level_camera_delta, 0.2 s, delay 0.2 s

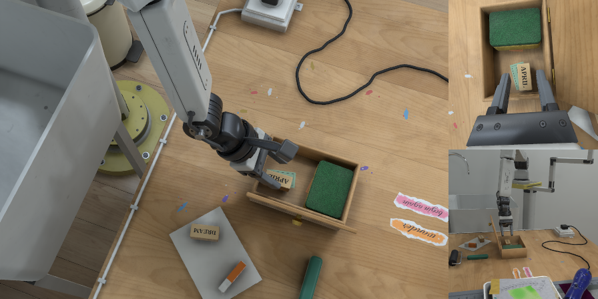R 87 776 258, 64 74 -21, -31 0 -95, 37. Camera 1600, 0 93 36, 100 0 0

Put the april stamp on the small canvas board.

R508517496500500500494
